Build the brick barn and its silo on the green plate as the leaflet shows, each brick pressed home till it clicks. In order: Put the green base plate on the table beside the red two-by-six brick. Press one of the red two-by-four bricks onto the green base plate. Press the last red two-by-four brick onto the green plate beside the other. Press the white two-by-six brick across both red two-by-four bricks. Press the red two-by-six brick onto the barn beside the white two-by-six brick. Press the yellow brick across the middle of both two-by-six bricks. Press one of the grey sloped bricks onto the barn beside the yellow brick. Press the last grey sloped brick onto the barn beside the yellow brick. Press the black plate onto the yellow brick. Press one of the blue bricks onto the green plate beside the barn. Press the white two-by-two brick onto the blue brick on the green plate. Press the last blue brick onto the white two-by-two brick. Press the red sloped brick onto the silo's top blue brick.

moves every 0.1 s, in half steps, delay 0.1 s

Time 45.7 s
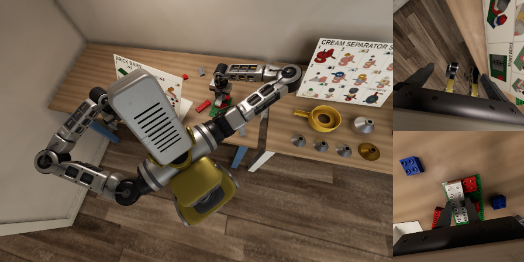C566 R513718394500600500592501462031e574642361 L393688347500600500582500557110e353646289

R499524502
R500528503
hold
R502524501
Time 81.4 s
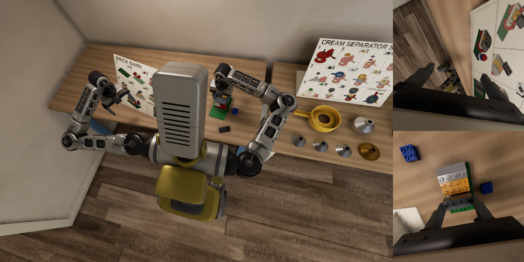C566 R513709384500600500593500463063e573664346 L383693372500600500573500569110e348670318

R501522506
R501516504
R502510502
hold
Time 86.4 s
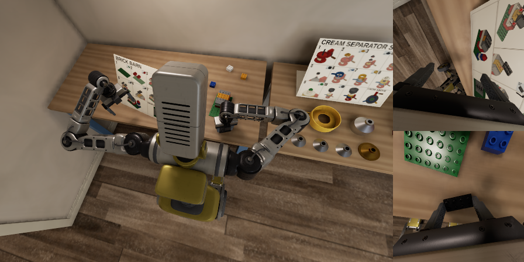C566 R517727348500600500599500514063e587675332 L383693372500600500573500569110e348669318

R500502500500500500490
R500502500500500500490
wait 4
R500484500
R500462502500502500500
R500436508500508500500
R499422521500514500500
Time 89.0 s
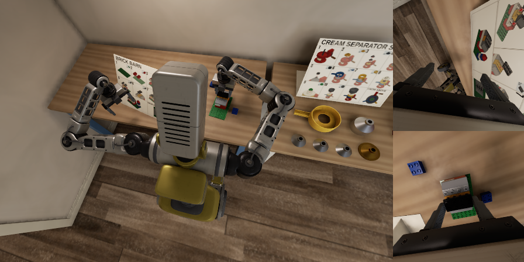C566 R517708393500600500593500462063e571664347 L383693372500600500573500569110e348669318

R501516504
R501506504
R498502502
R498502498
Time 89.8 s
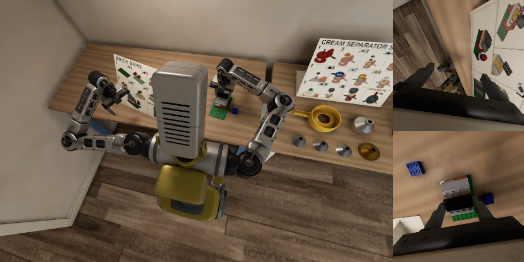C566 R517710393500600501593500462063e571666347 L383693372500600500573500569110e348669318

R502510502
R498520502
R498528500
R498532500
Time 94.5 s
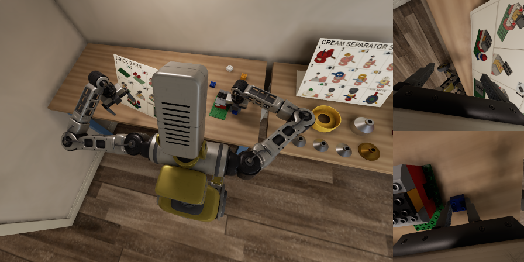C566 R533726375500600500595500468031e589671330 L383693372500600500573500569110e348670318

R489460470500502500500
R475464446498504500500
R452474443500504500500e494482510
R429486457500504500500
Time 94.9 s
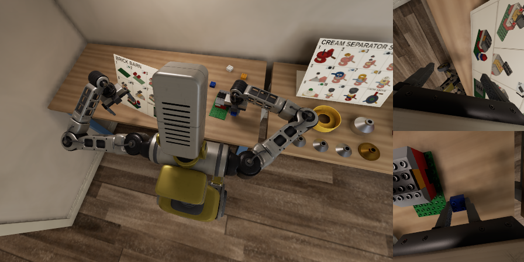C566 R529718368500600500594500466031e590668329 L383693372500600500573500569110e348670318

R420502491500506500500
R427512521498506500500
R449518528
R472518523500502502500
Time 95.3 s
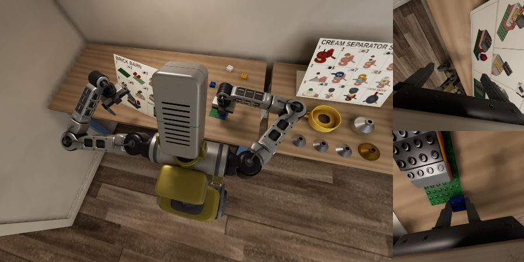C566 R514718367500600499593499463031e582667339 L383693372500600500573500569110e348669318

R489512513
hold
hold
hold
R502510500502500498500
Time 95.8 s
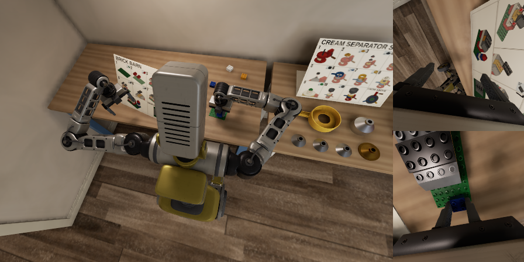C566 R511721369500600500593500463031e578668342 L383693372500600500573500569110e348669318

R502520500502502498500
R500516502
R501506504
R500500502
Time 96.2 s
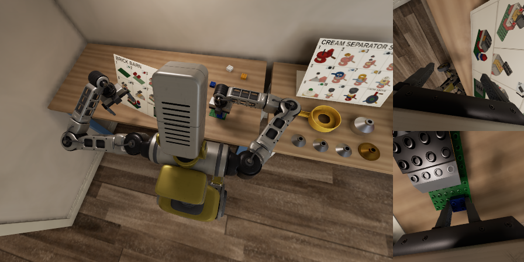C566 R512723369501600501592500462031e578669342 L383693372500600500573500569110e348669318

R498500498
R497500497
R501500496
R503500497
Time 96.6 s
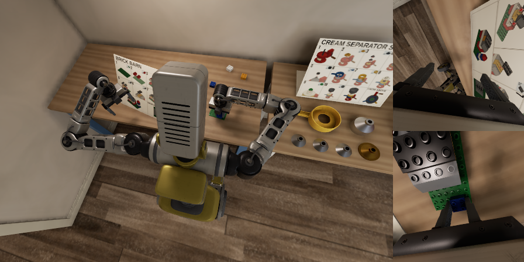C566 R511723369501600501592500462031e578670342 L383693372500600500573500569110e348669318

R504502501
R502508502
R500514502
R498518502
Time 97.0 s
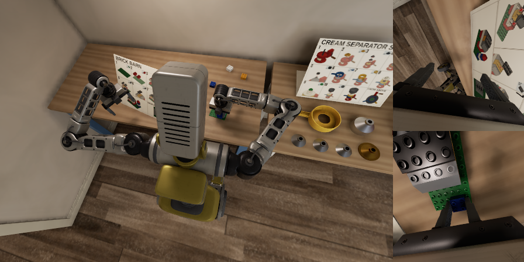C566 R512723369501600501592500462031e578670342 L383693372500600500573500569110e348669318

R498520502
R500518500
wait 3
R500510500
R500504500500500500515
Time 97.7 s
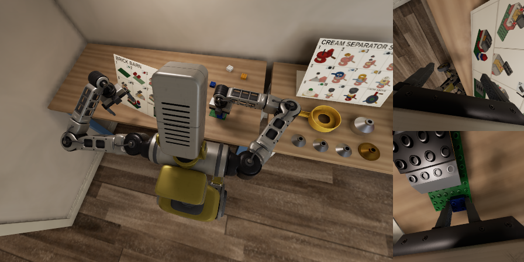C566 R512724369501600501592500462031e578670342 L383693372500600500573500569110e348669318

R500502500
hold
hold
R500496500
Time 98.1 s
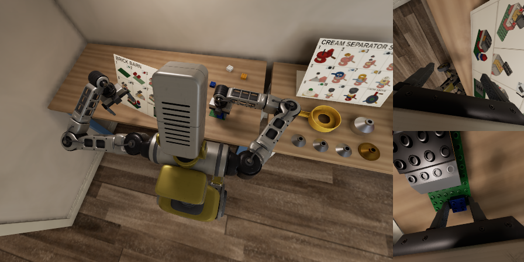C566 R512724369501600501592500462046e578670342 L383693372500600500573500569110e348669318

R500480500
R500460502
R507436503502494500500
R515416505504488499500
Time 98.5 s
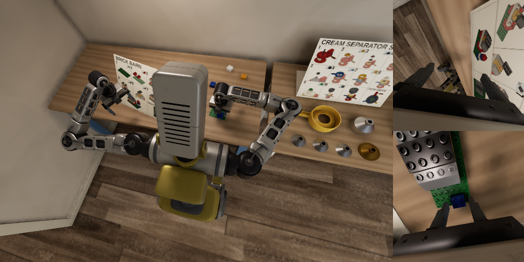C566 R512718369501600501593500462046e578668342 L383693372500600500573500569110e348669318

R537412508504482499500
R558418511506476499500
R577436515508472498500
R590452518508470498500
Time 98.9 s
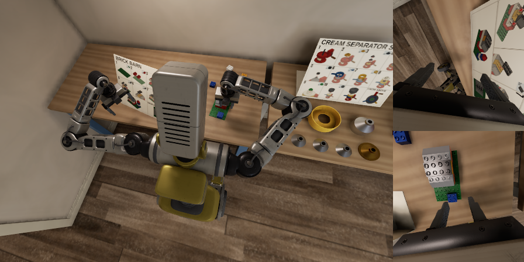C566 R521700371501600505597500477046e583660338 L383693372500600500573500569110e348669318

R599468521506470499500
R603480522508472498500e543498437
R603492522508472498500
R603500522508470500500
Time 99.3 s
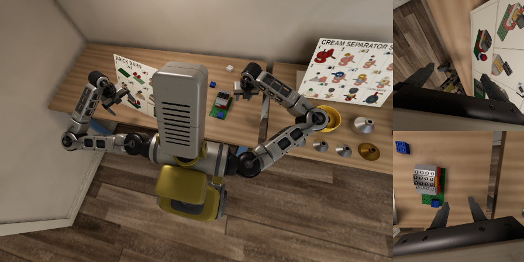C566 R542694376500599511600500498046e593659325 L383693372500600500573500569110e348670318

R597512521508470500500
R586520517508474500500
R560528513506480499500
R534530507504486499500
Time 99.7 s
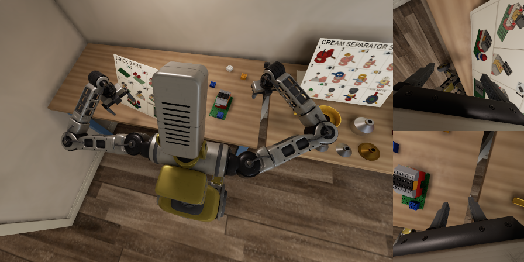C566 R562697380497599516598500517046e599662312 L383693372500600500573500569110e348670318

R513520503
hold
hold
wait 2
B500500503
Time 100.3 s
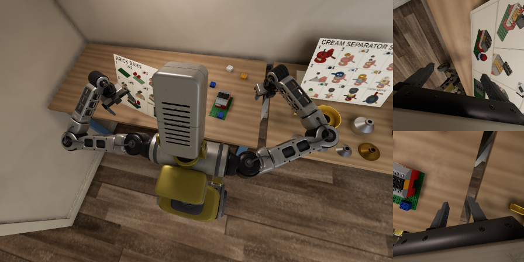C566 R565700380496598517598500522046e600664310 L383693372500600500573500569110e348670318

B500500512
B500500526
R498500500 L498500498 B500500540
B500500551
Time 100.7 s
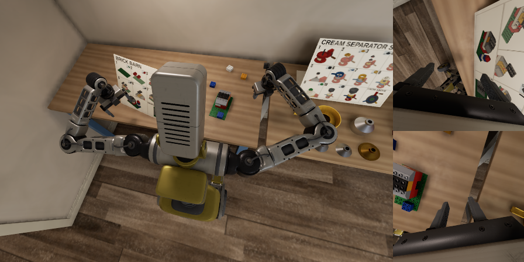C566 R561700383496598517597500525046e600664314 L380693369500600500570500571110e347670313

B500500561
R498500502500498500500 B500500568
B500500573
L500500498 B500500576
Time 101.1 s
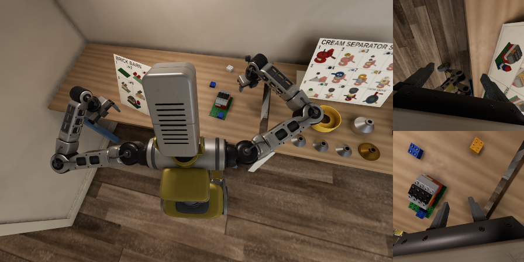C566 R543700397493598516591500542046e592664336 L367693351500600500557500582110e344670291

B500500576
B500500573
B500500568
B500500560
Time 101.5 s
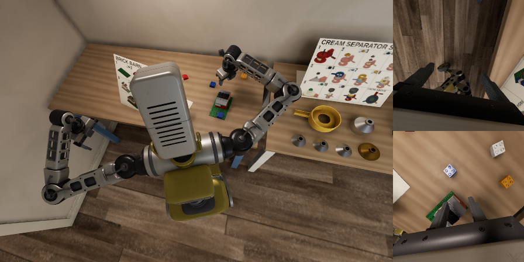C566 R516700410489599514579500562046e578664362 L355693325500600500537500593110e346670261

L499500502 B500500550
R503500499 B500500538
B500500526
B500500512
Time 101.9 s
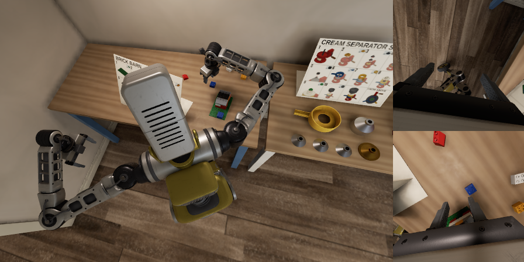C566 R496700415488599512568500573046e565664377 L350693307500600500522500598110e351670242

R502500501500502500500 L501500503
hold
hold
hold
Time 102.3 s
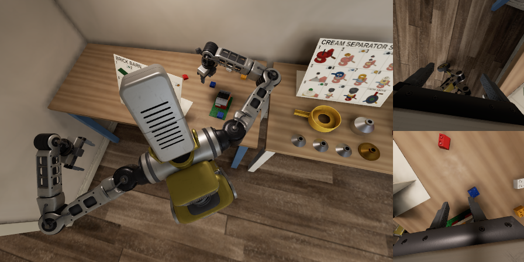C566 R494700416487599512567500574046e563664378 L350693305500600500520500598110e352670240

R511504511500500500503
R524508525500500500506
R542510541
R553512554500500500504
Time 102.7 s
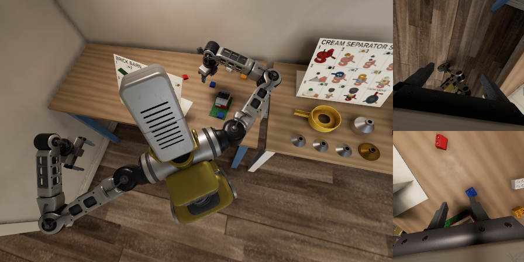C566 R496701418487599512567500574052e564665378 L350693304500600500520500598110e352670240

R562512564
R565514568
R569514569
R569514569
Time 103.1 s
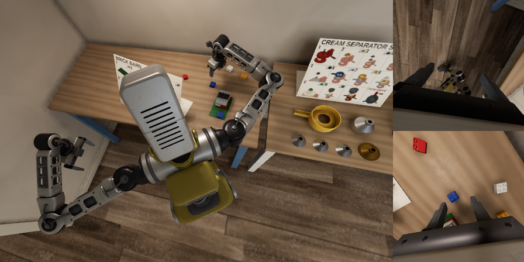C566 R508704431487599511567500574056e566666376 L350693304500600500520500598110e352670240

R567514569
R565518568
R561524562
R553528554
